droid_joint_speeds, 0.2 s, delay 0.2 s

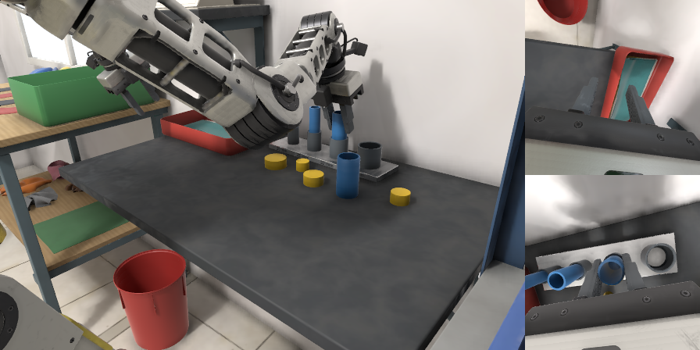R joints 39 30 -16 74 26 -86 24, 582 -378 84, 36 -12 -92, -33 -95 0, 31. L joints 100 29 -125 94 -111 42 -30, 548 111 106, 45 -15 -88, 83 -29 47, 45. Torso joints 403. Base. Camera -212 -583 335, 82 41 -41, 43 -90 -4

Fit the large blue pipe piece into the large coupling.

[0.00, 0.02, 0.02, 0.06, 0.01, -0.01, 0.01, 0.61, 0.00, 0.01, 0.00, 0.01, -0.01, 0.00, 0.01, 0.59, 0.001, 0.000, 0.000, 0.00]
